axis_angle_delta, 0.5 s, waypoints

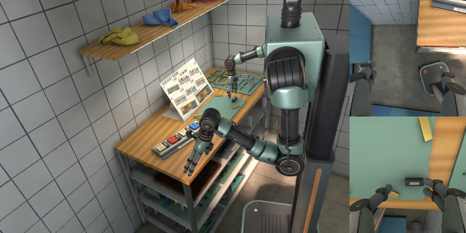R 336 -562 76, 0 1 -100, -26 -97 -1, 65, tips 0 -41 146, 12 40 147, -12 40 147. L 384 247 217, 29 0 -96, -35 -93 -11, 126, tips 0 75 145, 12 -74 147, -12 -74 147. Base. Camera 134 1017 1011, 32 -77 -56, -95 -28 -15

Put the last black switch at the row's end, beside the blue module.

right position: -1.3 -2.0 -2.3; rotation: -0.02 -0.09 -1.00 1.4; thumb: 0.0 0.0 0.0; index: 0.0 0.0 0.0; middle: 0.0 0.0 0.0
left position: 0.0 0.0 0.0; rotation: -0.70 0.70 0.12 0.1
base: 0.0 0.0 0.0
